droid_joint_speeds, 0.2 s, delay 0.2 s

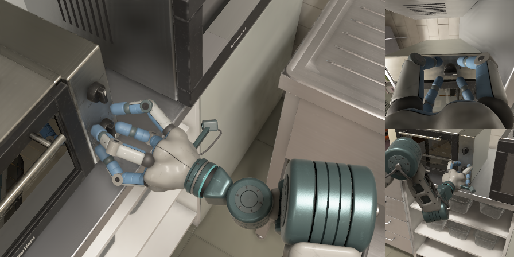R joints 33 84 49 117 -84 -23 153, 287 -603 995, 63 -78 0, 57 46 -68, 54, tips 0 -36 157, 37 0 157, 0 38 157, -36 0 157. Torso joints 544. Camera 316 -94 1751, -17 -52 -84, -94 34 -1

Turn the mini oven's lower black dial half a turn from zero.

[-0.01, 0.10, -0.05, 0.10, -0.01, 0.09, -0.05, 0.66, 0.000, 0.000, 0.000, 0.000, 0.000, 0.000, 0.000, 0.000, 0.000, 0.000, 0.000, 0.000, 0.000]
